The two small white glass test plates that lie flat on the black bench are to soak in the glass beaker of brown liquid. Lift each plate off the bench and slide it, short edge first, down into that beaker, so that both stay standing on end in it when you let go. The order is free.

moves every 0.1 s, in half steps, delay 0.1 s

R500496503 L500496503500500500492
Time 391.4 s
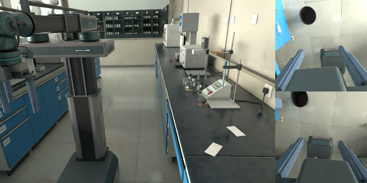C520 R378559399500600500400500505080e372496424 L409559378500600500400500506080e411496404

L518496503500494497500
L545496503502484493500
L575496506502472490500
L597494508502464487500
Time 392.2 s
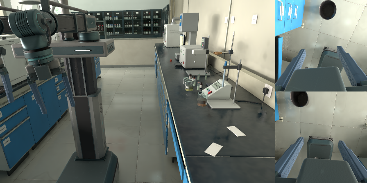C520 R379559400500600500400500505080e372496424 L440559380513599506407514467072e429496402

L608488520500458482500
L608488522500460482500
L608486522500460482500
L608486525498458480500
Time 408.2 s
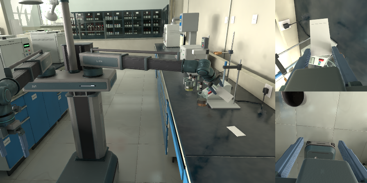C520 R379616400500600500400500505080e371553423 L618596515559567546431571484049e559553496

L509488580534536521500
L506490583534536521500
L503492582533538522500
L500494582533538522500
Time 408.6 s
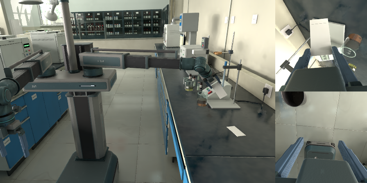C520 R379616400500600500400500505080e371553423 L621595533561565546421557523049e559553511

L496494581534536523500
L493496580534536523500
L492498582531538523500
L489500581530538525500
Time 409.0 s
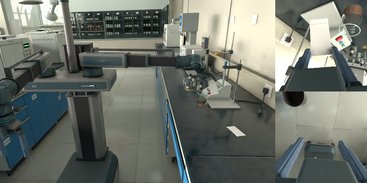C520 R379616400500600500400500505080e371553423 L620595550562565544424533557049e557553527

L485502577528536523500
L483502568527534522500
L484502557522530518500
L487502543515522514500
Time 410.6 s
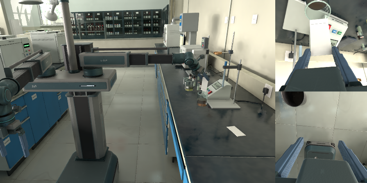C520 R379616400500600500400500505080e371553423 L618596571562568539447499585049e554553549

hold
R498498501
R498506501e500508500 L498504501e500508500
R498522501e500524500 L498520501e500524500
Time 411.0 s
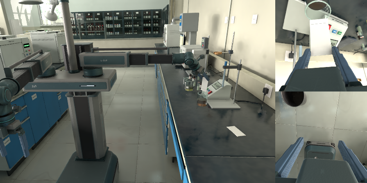C520 R379616400500600500400500505080e371553423 L618596571562568539447499585049e554553549

R498536501e500538500 L498536501e500538500
R498548501e500542500 L498546501e504542502
R498556501e500544500 L497554503e505544503
R498554501e500544500 L497550503e504544502
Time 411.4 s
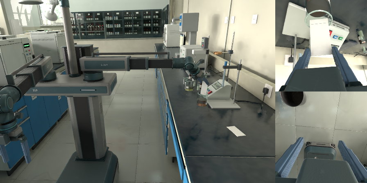C520 R379625400500600500400500505080e371561423 L618605571561569539447499585049e554561549

R498552501e500542500 L498544501e503542500
R497552500e500542500 L498544501e502542499
R497554500e500542500 L498544501e502542499
R498548501e500542500 L498540501e499542498
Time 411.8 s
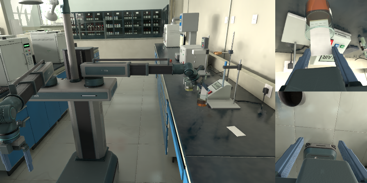C520 R379635399500600500400500505080e371571423 L618616571561569539447499585049e555571550

R498536501e501538502 L498528501e495538497
hold
hold
hold
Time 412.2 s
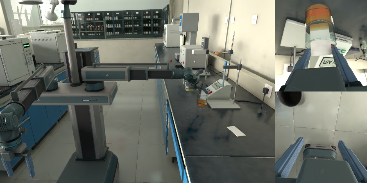C520 R379641399500600500400500505080e371578423 L618621571562568539447499585049e554578549

hold
hold
L498496501500500500523
hold
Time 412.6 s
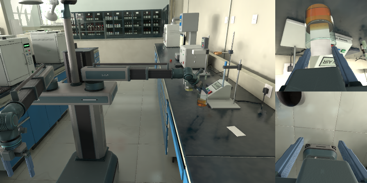C520 R379641399500600500400500505080e371578423 L618621571562568539447499585049e554578549

hold
hold
hold
hold
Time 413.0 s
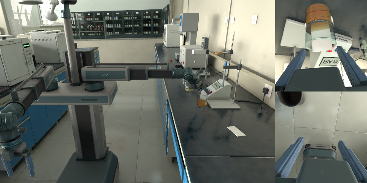C520 R379641399500600500400500505080e371578423 L618621571562568540447499585072e554578549

hold
hold
hold
L479482494502500490500
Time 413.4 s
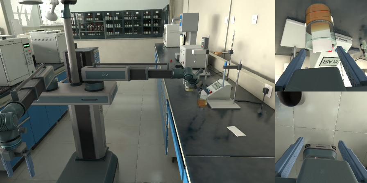C520 R379641399500600500400500505080e371578423 L618621571562568540447499585072e554578549

L460472485500498482500
L445478471483496478500
L447490461467494478500
L469502450456492483500
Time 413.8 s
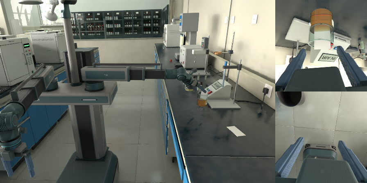C520 R379641399500600500400500505080e371578423 L609617566569563536446513583072e543578547

L497510442448492487500
L521510439447492491500
L534508438447492494500
L542506436445490498500
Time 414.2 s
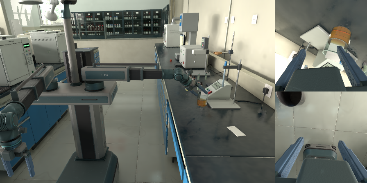C520 R379641399500600500400500505080e372578423 L610620553574566516443547567072e538578547

L549504435445490498500
L557502434446490502500
L559500434446490505500
L561498433446488508500
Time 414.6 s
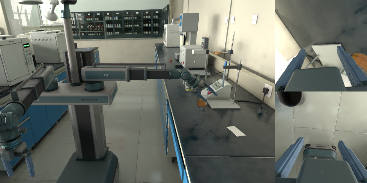C520 R379641399500600500400500505080e372578423 L622621538573568494438569537072e549578546

L561496433448488511500
L560498432449490515500
L557498431449492521500
L548498431450494525500
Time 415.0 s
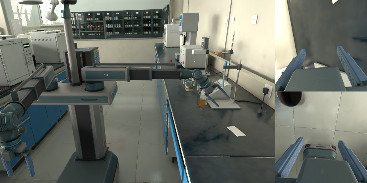C520 R379641399500600500400500505080e371578423 L636622522567569473429570502072e566578544

L539498429453494528500
L524498428457498533500
L510498430461504537500
L494498436465508542500
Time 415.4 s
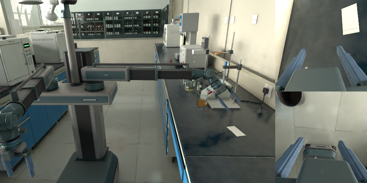C520 R379641399500600500400500505080e371578423 L644622506552570450415548479072e584578541

L477494440469510543500
L464492449475514541500
L456490462481516536500
L458488476487514528500
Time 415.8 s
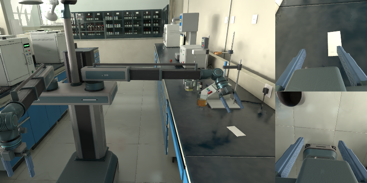C520 R379641399500600500400500505080e371578423 L638622493524569432403514480072e597578540

L466490485492510521500
L479492494495506512500
hold
hold
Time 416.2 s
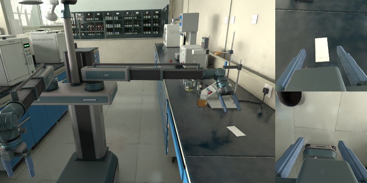C520 R379641399500600500400500505080e371578423 L632621490511568427401500485072e600578540

hold
hold
hold
hold
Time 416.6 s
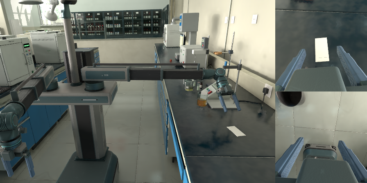C520 R379641399500600500400500505080e371578423 L633621490511568427401500486072e601578540

L497494503
hold
hold
hold
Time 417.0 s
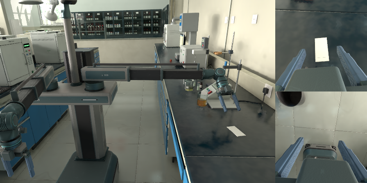C520 R379641399500600500400500505080e371578423 L632621490511568427401500486072e600578540

R498502501 L498498501
R498512501e501516502 L498510501e500516500
R498528501e501530502 L498526501e502530499
R498544501e501540502 L498542501e502540496
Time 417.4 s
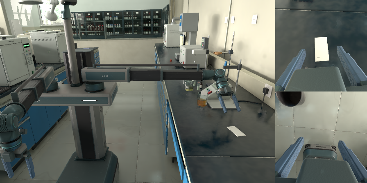C520 R379643399500600500400500505080e371579423 L632623490511568427401500486072e601579540

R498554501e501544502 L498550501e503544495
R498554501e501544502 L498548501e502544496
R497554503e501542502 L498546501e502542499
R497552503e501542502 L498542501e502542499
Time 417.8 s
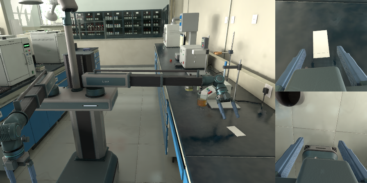C520 R379653399500600500400500505080e371589423 L632634490511569428401500486072e601589539

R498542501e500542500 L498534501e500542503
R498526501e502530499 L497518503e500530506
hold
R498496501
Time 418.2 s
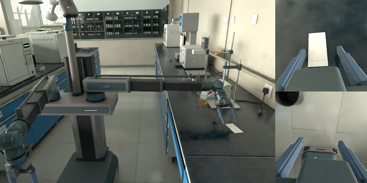C520 R379661400500600500400500505080e371598423 L632641490511568427401500486072e600598540

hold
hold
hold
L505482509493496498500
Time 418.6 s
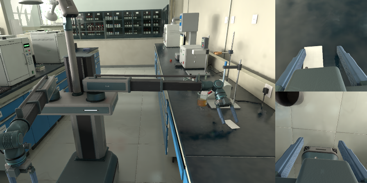C520 R379660400500600500400500505080e371598423 L632640490511568427401500486072e600598540

L512470519485494498500
L513466536482494497500
L513470548485496498500
L506492556497502500500
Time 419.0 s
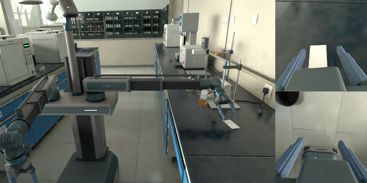C520 R379660400500600500400500505080e371598423 L635636496515560421402500482072e600598546

L498512555510508502500
L497514545511508501500
L498506531
L498500515503502500500
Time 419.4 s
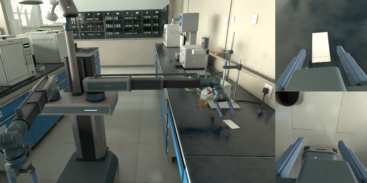C520 R379660400500600500400500505080e371598423 L635638507511563423401500486072e603598556

hold
hold
hold
L500498500502500499492
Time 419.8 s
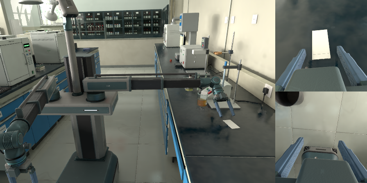C520 R379660400500600500400500505080e371598423 L635638508510564424401500486072e603598557

L500502500504500502500
L500506500507500502500
L501508502508500501500
L500508500508500501500
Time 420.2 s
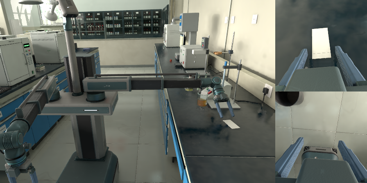C520 R379660400500600500400500505080e371598423 L636640508510567426401500487064e604598556

L500508500507500502500
L498508501508500501500
L498508501508502501500
L498508501508502501500
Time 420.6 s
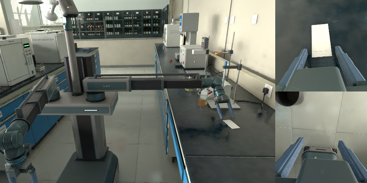C520 R379660400500600500400500505080e371598423 L636643507509571431401500487064e605598553

L498506501506500500500
L498502501506498500500
L498500501
L498500501503500500500
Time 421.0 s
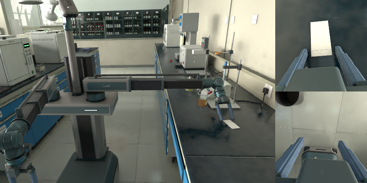C520 R379660400500600500400500505080e371598423 L636645507509575434401500487064e605598551

hold
L498498501
L498498501503500500500
L498496501500500500500
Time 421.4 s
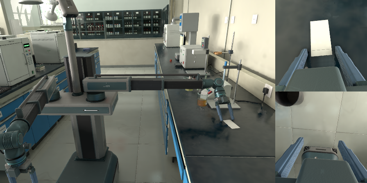C520 R378660400500600500400500505080e371598423 L636645507509575435401500487064e605598551

hold
hold
hold
hold
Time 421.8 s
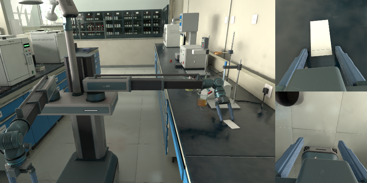C520 R379661400500600500400500505080e371598423 L636645507509575435401500487064e605598551

hold
L498496501502500499476
hold
hold
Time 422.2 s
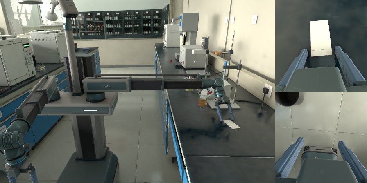C520 R379661400500600500400500505080e371598423 L636645507509575435401500487064e605598551

hold
hold
hold
hold
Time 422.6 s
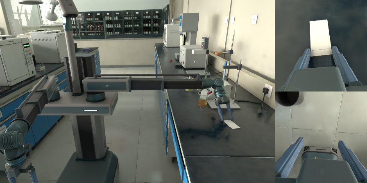C520 R378661400500600500400500505080e371598423 L636645507509575435401500487049e605598550

hold
R498494501 L501494502
R498486501e500488500 L501486502e503488497
R498476501e500478500 L498474501500500500500e502478499
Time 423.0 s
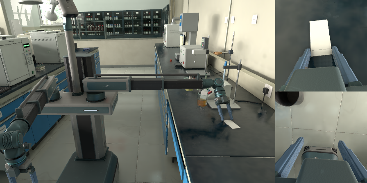C520 R379660400500600500400500505080e371597423 L636645508509576435401500487049e605597550

R498464501e500466500 L496460501e503466500
R498452501e502460499 L496450501e503460503
R498444501e502456499 L498440501e502456506
R498440501e502456499 L498440501e502456506
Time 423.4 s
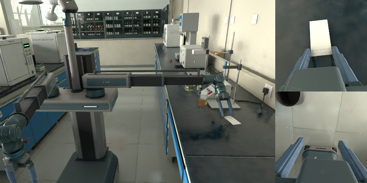C520 R379652400500600500400500505080e371591423 L636637507509575435401500487049e605591550

R498440501e500458500 L498442501e504458505
R498442501e500458500 L498446501e504458502
R498440501e500458500 L498444501e504458502
R498442501e500458500 L498446501e503458500
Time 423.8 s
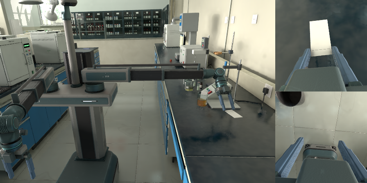C520 R379642400500600500400500505080e371581423 L636627507509575434401500487049e605581551

R498440501e502458499 L498444501e504458502
R498440501e502458499 L498444501e503458503
R498440501e500458500 L498444501e503458503
R498442501e500458500 L498446501e503458500
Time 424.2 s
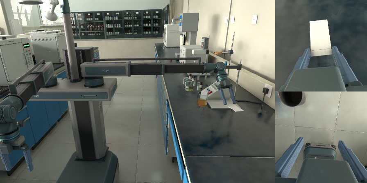C520 R379632400500600500400500505080e371571423 L636616507509574434401500487049e605571551

R498442501e500458500 L498446501e503458500
R498442501e500458500 L498446501e503458500
R498448501e500458500 L498450501e503458497
R498458501e500460500 L497462503e503460495
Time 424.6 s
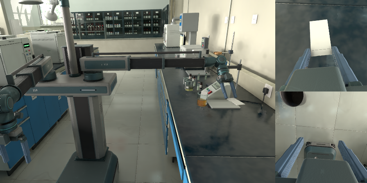C520 R379622400500600500400500505080e371561423 L636607507509575434401500487049e605561551

R497474500e500476500 L497476503e502476496
hold
hold
hold
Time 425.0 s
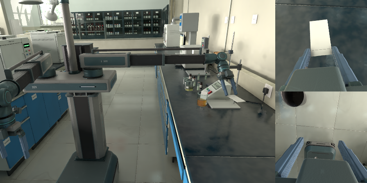C520 R379618399500600500400500505080e371555423 L636603508509576435401500487049e605555550

hold
L490508516510504494500
L484522533522508486500
L481528548531508478500
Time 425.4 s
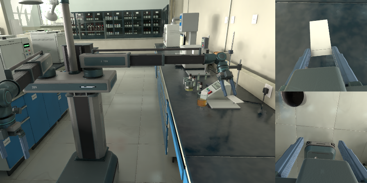C520 R379618399500600500400500505080e371555423 L635605510510579439401504489049e604555550

L488530559537508473500
L495524563540508470500
L502514565542508469500
L506504567540510467500
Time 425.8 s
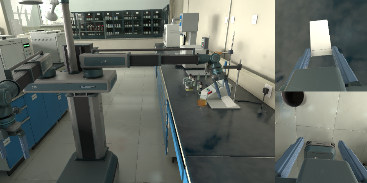C520 R379618399500600500400500505080e371555423 L633612522525589462404526500049e594555549

L507496566540510467500
L507486563539510468500
L508478560539512468500
L508472557540514470500
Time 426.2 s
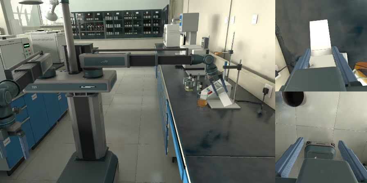C520 R379618399500600500400500505080e371555423 L635611536545588487413546519049e583555548

L504466553540516470500
L500462548540516473500
L497458545540516476500
L492456539541518477500
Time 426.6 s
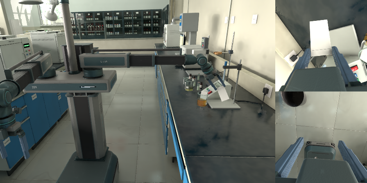C520 R379618399500600500400500505080e371555423 L636604548562578506428554544049e573555547

L484456536544520480500
L475458535546520486500
L468462533547518490500
L455468534547516499500
